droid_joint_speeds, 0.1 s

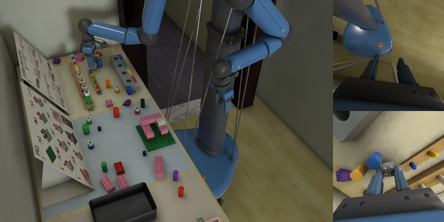R joints 50 6 93 0 -98 -9, 333 -516 35, 0 0 -100, 66 75 0, 30. L joints -6 -55 141 0 -97 1, 73 216 88, -19 2 -98, 9 100 0, 46. Torso joints 700. Base. Camera 958 942 1056, -46 -59 -67, -79 61 0

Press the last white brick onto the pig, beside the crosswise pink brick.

[-0.04, 0.03, 0.30, -0.01, -0.37, -0.01, 1.00, -0.03, 0.00, 0.00, 0.00, 0.00, 0.03, 0.51, 0.000, 0.000, 0.000, 0.00]
